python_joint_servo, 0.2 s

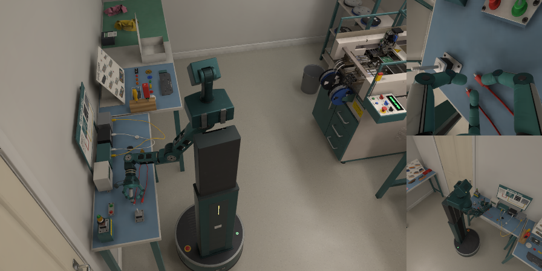R joints -72 28 54 73 -94 80, 34 458 890, -55 11 -83, 81 -16 -56, 30, tips 0 -24 136, 20 12 137, -20 12 137. Torso joints 765. Base. Camera -1047 336 2606, 63 -18 -75, -30 -96 -1
arm.servo_j([-1.255, 0.480, 0.951, 1.275, -1.644, 1.404])
arm.gripper.move(0.030)
arm.move_thumb(0.000, -0.024, 0.136)
arm.move_index(0.020, 0.012, 0.137)
arm.move_middle(-0.020, 0.012, 0.137)
torso.move(0.765)
base.move(0.000, 0.000, 0.000)

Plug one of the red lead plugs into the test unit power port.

arm.servo_j([-1.250, 0.457, 0.955, 1.287, -1.602, 1.393])
arm.move_thumb(0.000, -0.023, 0.136)
arm.move_middle(-0.021, 0.012, 0.137)
